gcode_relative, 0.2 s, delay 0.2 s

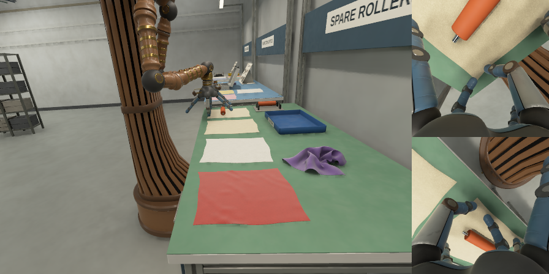R 341 -69 851, 0 0 -100, 1 100 0, 29, tips 0 -25 178, 146 0 157, 0 24 179, -146 0 157. L 340 124 850, 0 0 -100, 0 -100 0, 30, tips 0 25 178, 145 0 158, 0 -24 179, -146 0 158. Base. Camera 436 -1435 1186, -9 93 -34, 100 7 -7

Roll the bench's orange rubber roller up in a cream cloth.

T1 G91 G1 X0.0 Y0.0 Z0.0 A0.0 B0.0 C0.0 S29.7
T2 G91 G1 X-0.2 Y0.6 Z-0.1 A0.0 B0.0 C0.0 S29.9
